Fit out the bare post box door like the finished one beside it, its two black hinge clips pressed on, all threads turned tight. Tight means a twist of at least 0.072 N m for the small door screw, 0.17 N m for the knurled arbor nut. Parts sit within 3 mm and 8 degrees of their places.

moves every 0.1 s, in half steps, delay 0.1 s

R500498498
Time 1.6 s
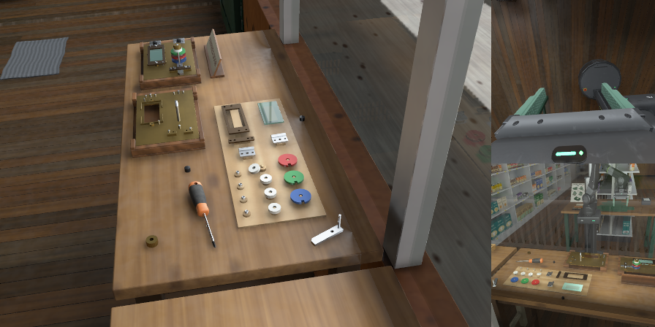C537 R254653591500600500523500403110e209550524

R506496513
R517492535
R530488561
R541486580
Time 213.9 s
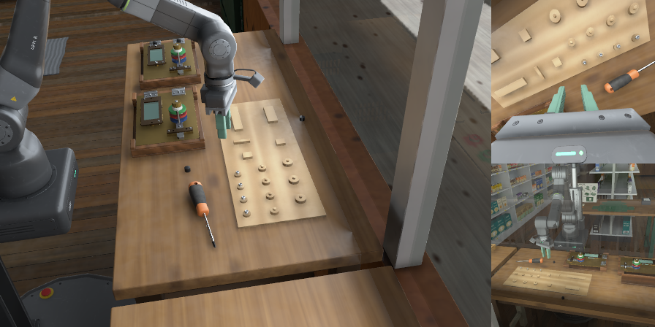C537 R481678512500600500481500402030e410561514

R528558460
R516556476
R506544489500500500500
R500524498
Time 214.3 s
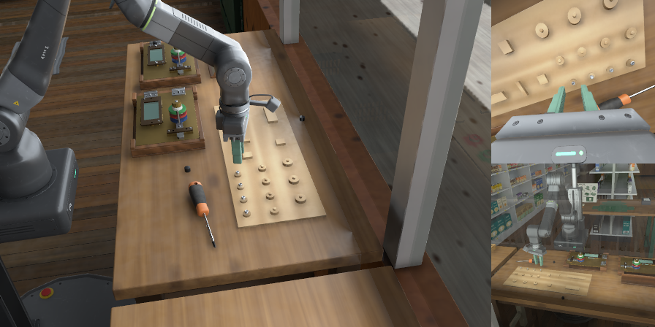C537 R488690503500600500488500401030e420568511

hold
hold
R498498500
hold
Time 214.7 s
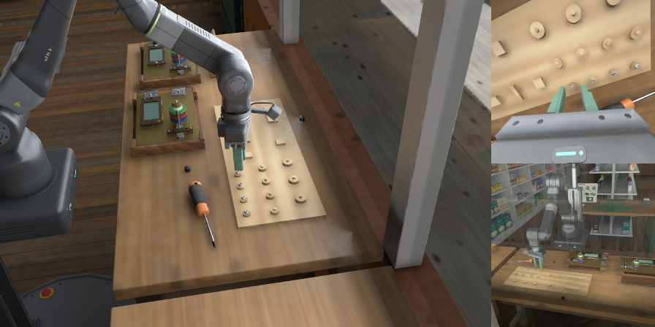C537 R489693503500600500488500401030e423570511

hold
R498498502
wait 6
R491514503500500500492
R485530504
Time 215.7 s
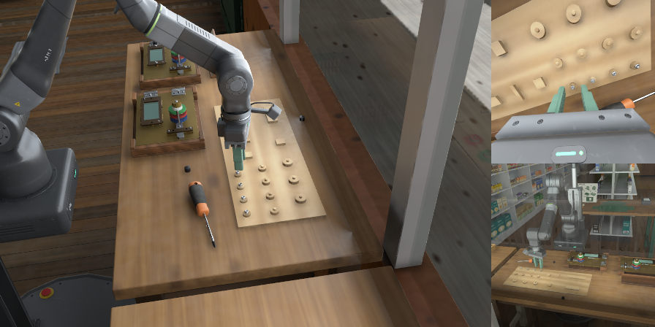C537 R489693503500600500488500401030e422570511

R487534504
R494526501
R498516500
R498508500
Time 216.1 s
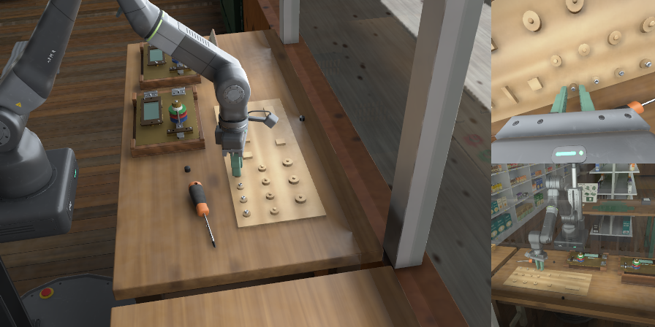C537 R487700504500600500488500401022e425572512

hold
hold
R498498500500500500485
hold
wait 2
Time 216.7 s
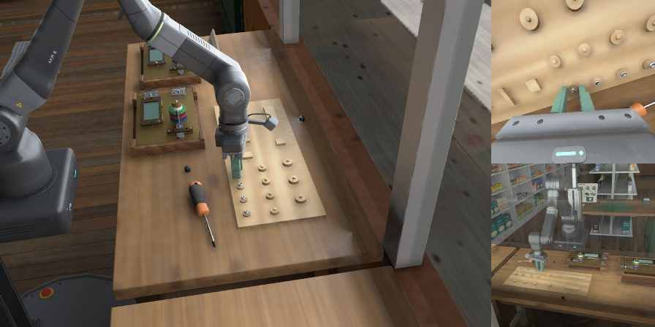C537 R487701504500600500488500401022e426573512

hold
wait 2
R498500500500500500497
R498500500500500500505
hold
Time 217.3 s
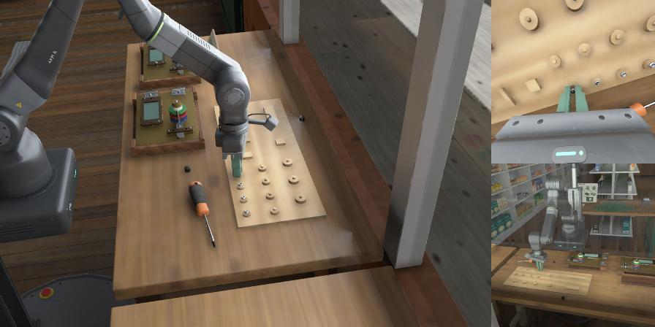C537 R487701504500600500488500401008e426573512

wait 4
R498490500
R498480500
R498470502
R493466509
R475458529500498500500
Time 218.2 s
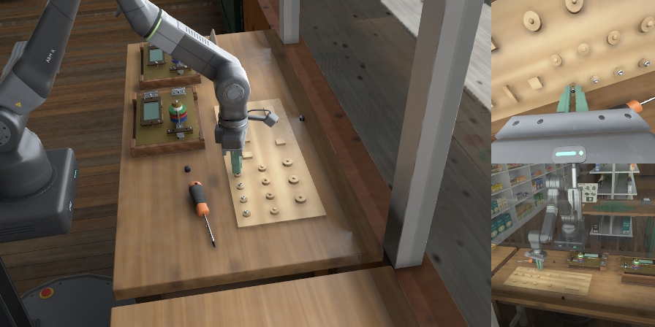C537 R487697504500600500488500401008e424571512

R458450548500494500500
R446460565500488500500
R439476572500484500500
R436488575500484500500
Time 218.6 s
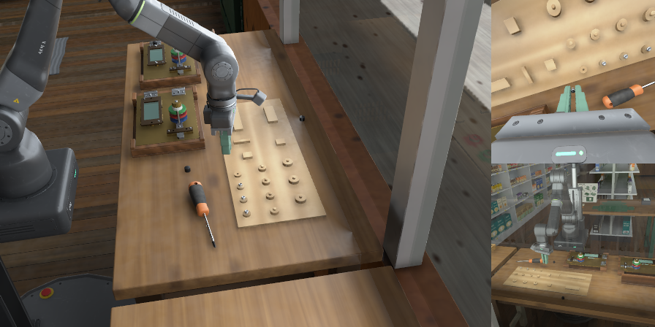C537 R479688513500600500492500400008e414564515

R436494575502484500500
R436498573502484500500
R438500574502484500500
R439504572500486502500
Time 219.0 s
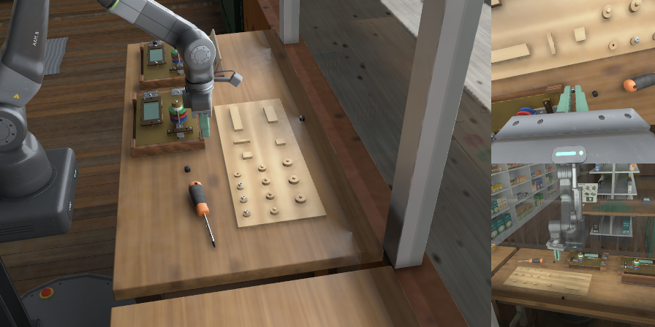C537 R466687529501600500505500400008e404559522

R444508564500488500500
R456514548502492500500
R471516530
R486512514
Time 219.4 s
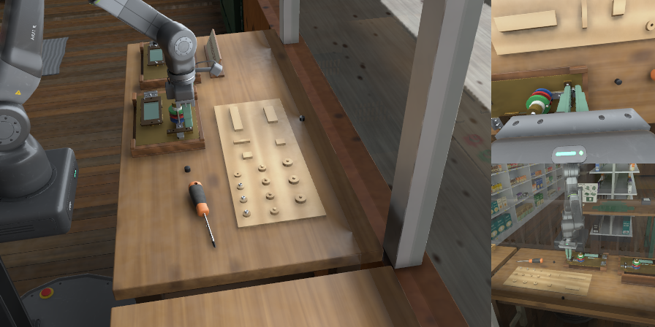C537 R454689543501600500514500401008e398558529

R495504503500500500500
hold
hold
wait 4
R498502498502500500500
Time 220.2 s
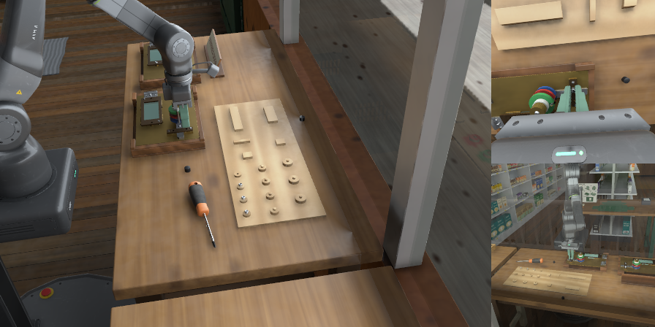C537 R453691545500600500514500401008e398558530

R498506498
R498508498
R498510500
R498510500
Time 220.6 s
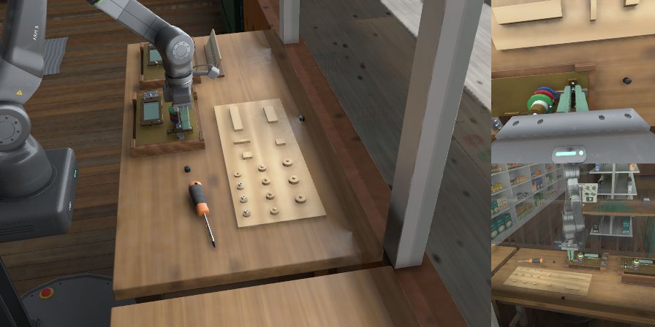C537 R453692545500600501514501401008e399559530

R498508500
hold
hold
R498500500502500500510
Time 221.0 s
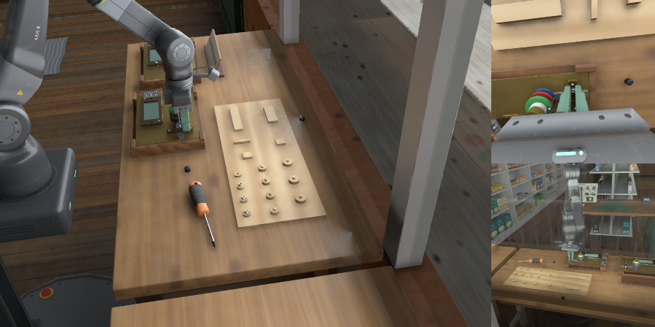C537 R453694545500600501514501401008e400560531

R498500500502500500505
hold
hold
hold
hold
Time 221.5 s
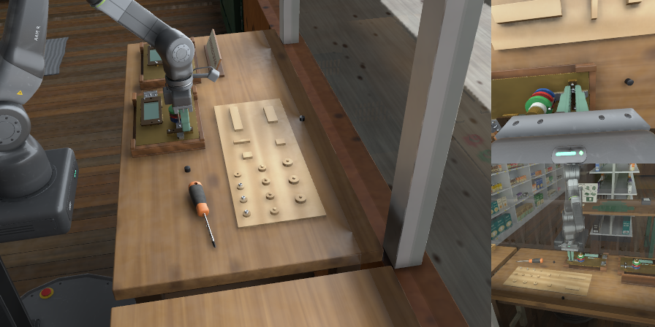C537 R453694545500600502514502401008e400560531

hold
hold
R498490498
R501482496
R508476487
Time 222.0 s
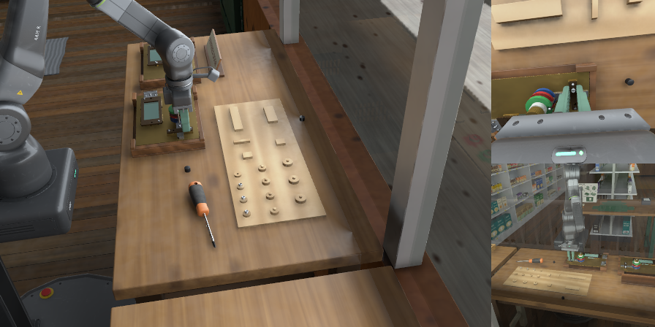C537 R452693545500600502514502401013e400559531

R519474470500500500518
R537476445
R552482421
R562488410498500500500
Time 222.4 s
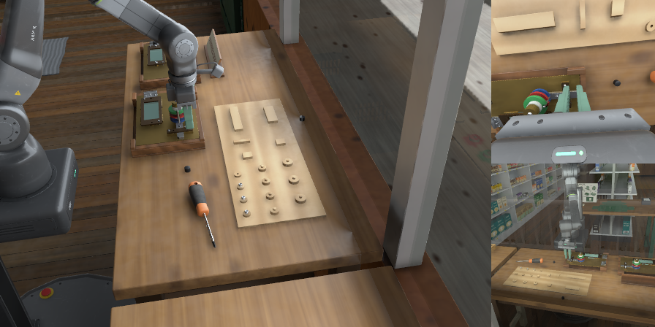C537 R457688539500600502514502401021e399558526

R562494408
R562496410
R562498410
R562502410
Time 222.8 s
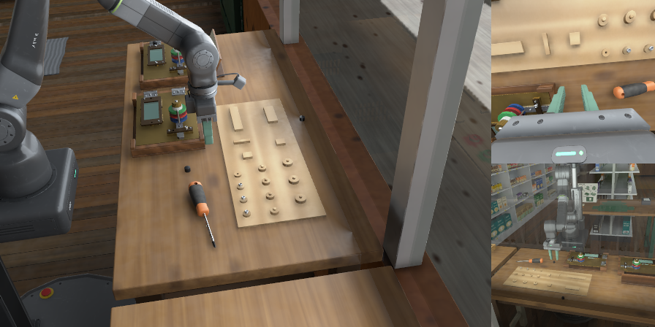C537 R471686519500600501514501401031e407560517

R562506410498500498500
R558512414
R552518423
R539526445498500500500
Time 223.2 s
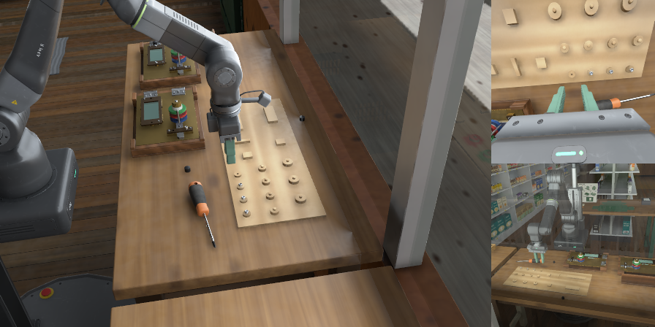C537 R484688500500600501514501401031e417566509

R524528465
R508518485
hold
hold
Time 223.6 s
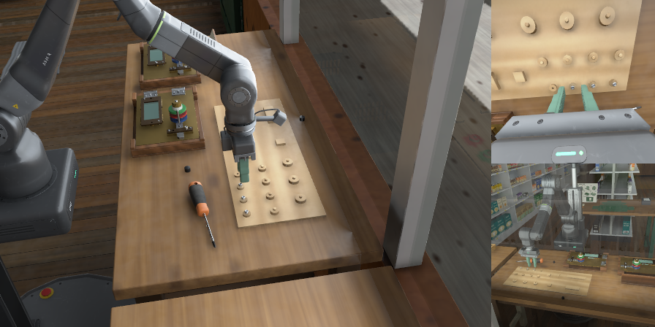C537 R491693491500600500514501401031e424571505

hold
hold
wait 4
R492514501500500500492
R486528502
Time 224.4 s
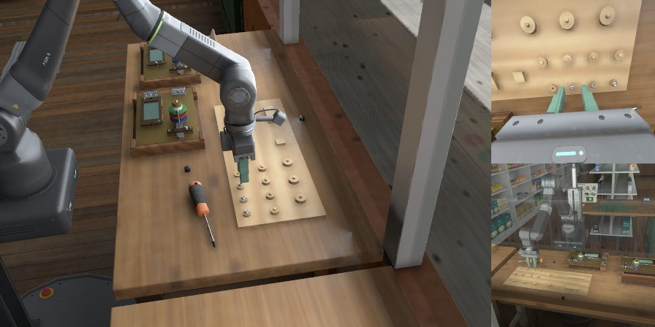C537 R490693491500600500514500401031e424571505

R488532502
R494526501
R498516500
R498508500
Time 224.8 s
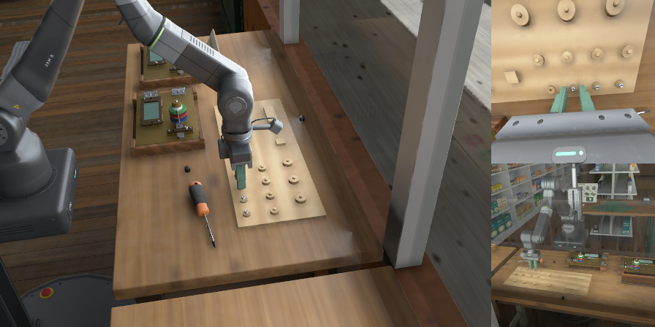C537 R489700492500600500514500401023e427573505

hold
hold
R498500500500500500484
hold
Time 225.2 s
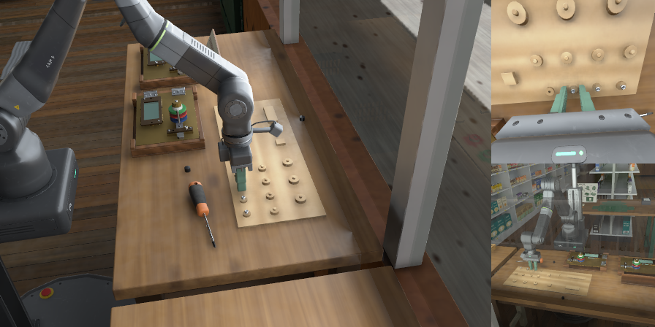C537 R489701492500600500514500401023e427574505

hold
hold
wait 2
R498488502500500500497
R498478502
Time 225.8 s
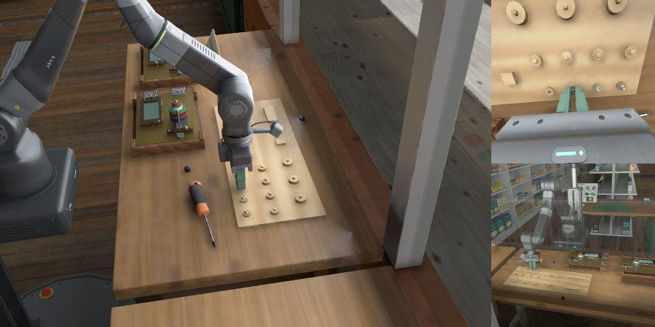C537 R489701492500600500514500401008e428574505

R495470503
R488466510
R471458532
R451454555
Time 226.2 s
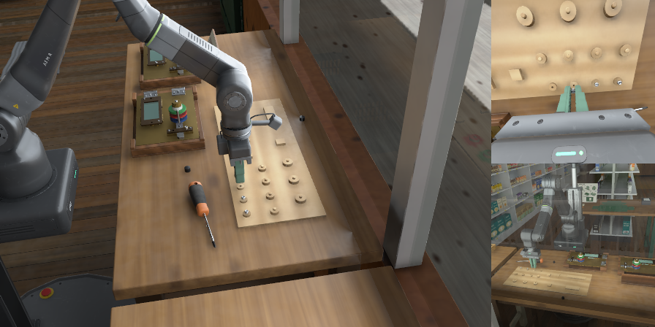C537 R488695493500600500514500401008e424571506

R439462570
R432476575
R432488577
R432494577
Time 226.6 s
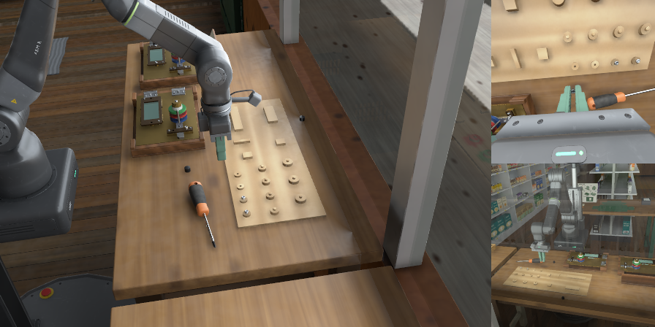C537 R476688506500600500514500401008e412562512

R432496577
R432498577
R432500577
R432502577
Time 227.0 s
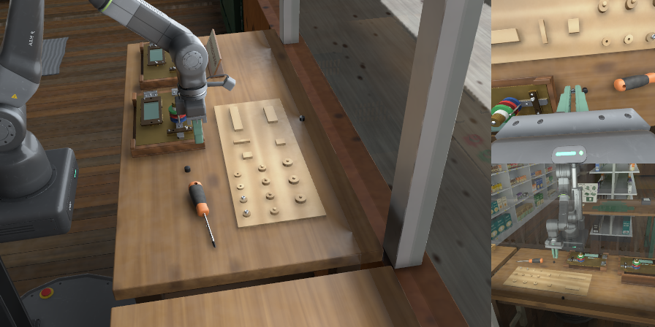C537 R461687523500600500514500401008e402558519

R434504573
R441508566
R456512550
R469514532
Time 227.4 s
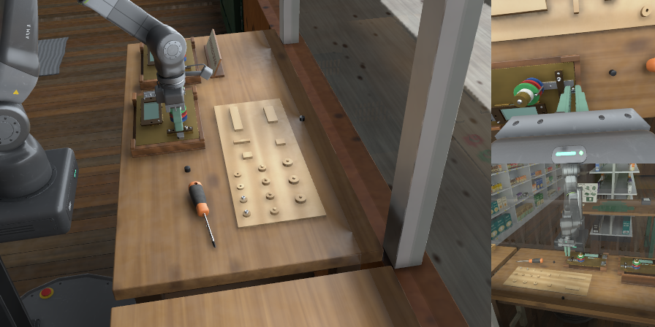C537 R448688539500600500514500401008e394555526

R484510514
R495504503
hold
hold
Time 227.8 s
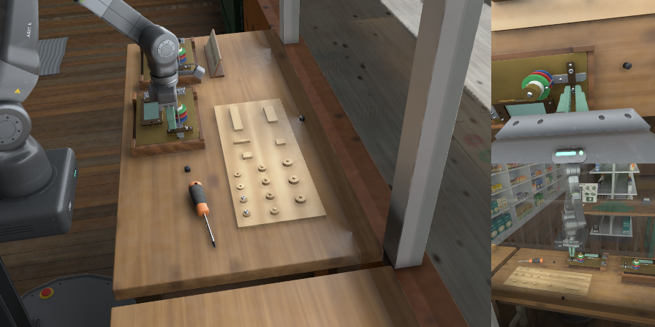C537 R444691543500600500514500401008e393556529

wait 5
R498500500
R498502500
R498504500498500500500
R500504500
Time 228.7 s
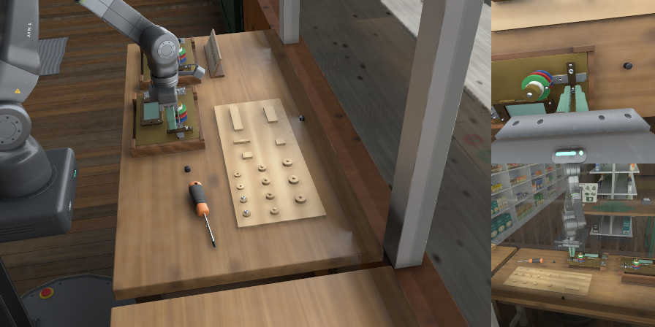C537 R444691543500600500514500401008e393556529

R500504500498500500500
R498506500
R498508500
R498510498
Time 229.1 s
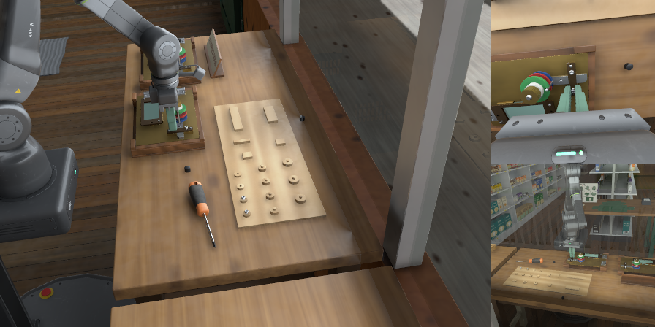C537 R444692544500600499514499401008e394557530

hold
R500502500
R498498500
hold
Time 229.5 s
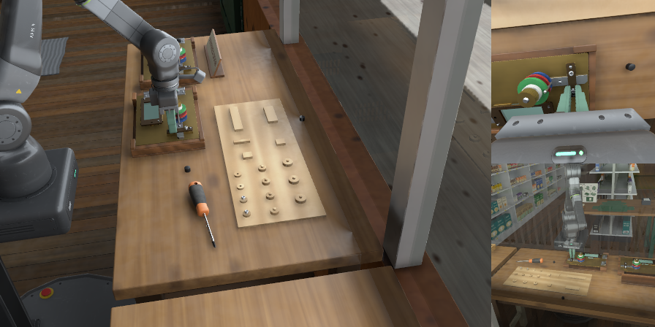C537 R444694543500600499514499401008e395557531

hold
hold
hold
hold
R500498500500500500505
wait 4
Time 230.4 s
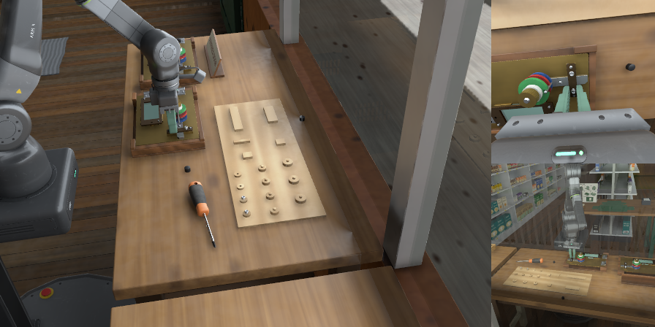C537 R444694544500600499514499401013e395557531

hold
R498492498
R499482496
R506478489
R515478478500500500518
R533480454
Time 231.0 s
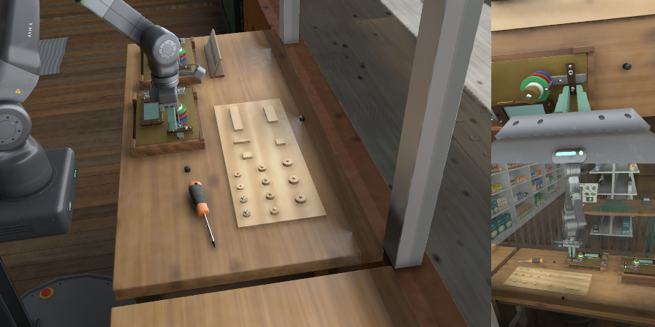C537 R444691543500600499514499401013e394556529

R551482431
R559488420
R559492418
R559494418500498498500
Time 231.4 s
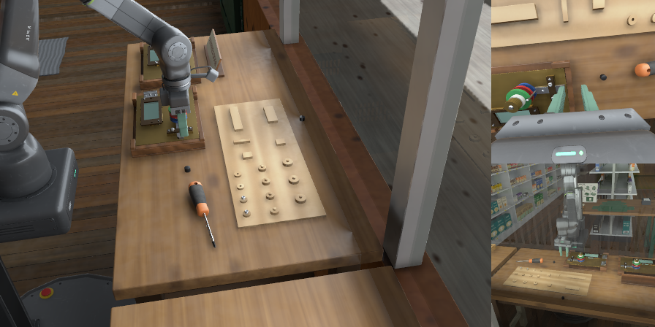C537 R454687530500600499514499401031e397556522

R559496418
R559498420500500500500
R559500420
R559502420
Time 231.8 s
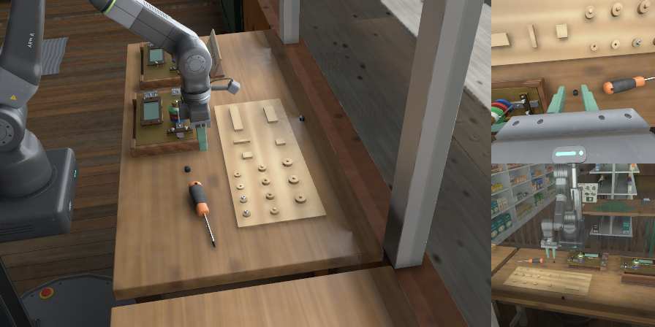C537 R467686512500600500515500401031e406559515

R559502420500500498500
R559504420
R556508422
R554512427
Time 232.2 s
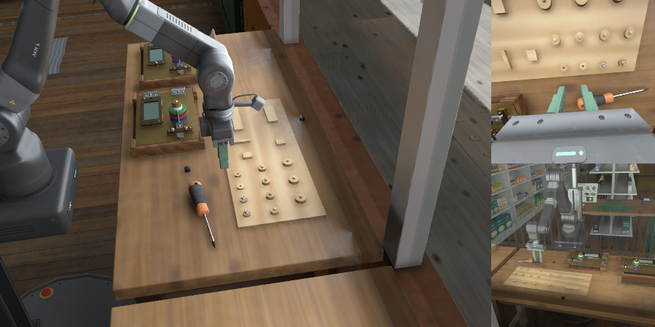C537 R481687495500600500515500401031e415564507

R548516437
R534524452
R521526471
R508516487
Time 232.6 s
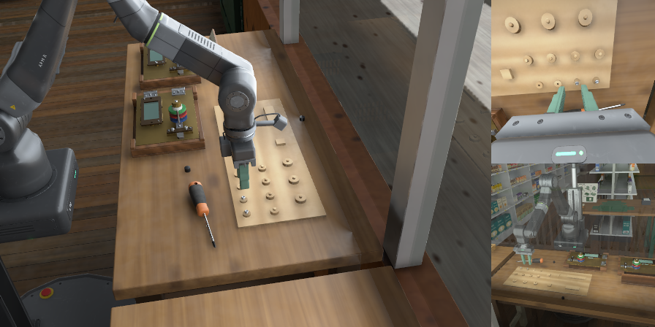C537 R491691481500600500515500401031e424571500

hold
hold
hold
hold
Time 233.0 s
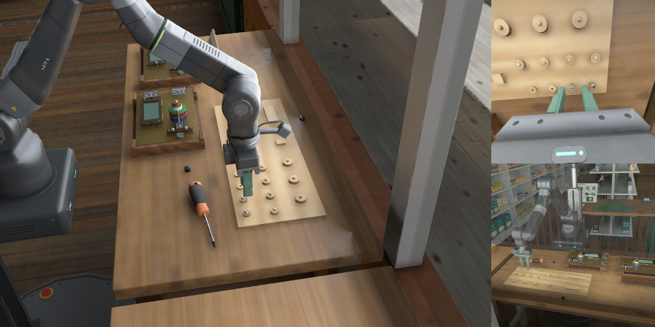C537 R492693479500600500515500401031e426573499

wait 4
R491514503500500500492
R483528504
R486530502
R494524501
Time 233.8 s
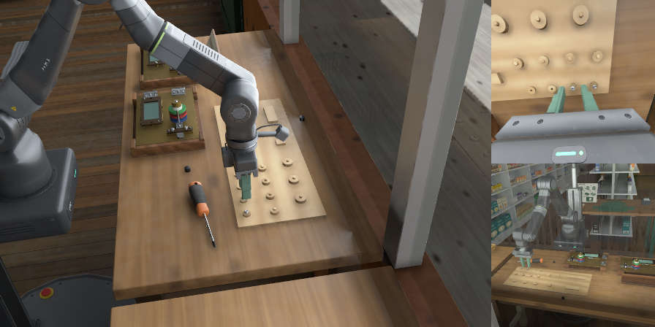C537 R491697480500600500515500401031e427573499

R498518502
R498510502
hold
R498498500
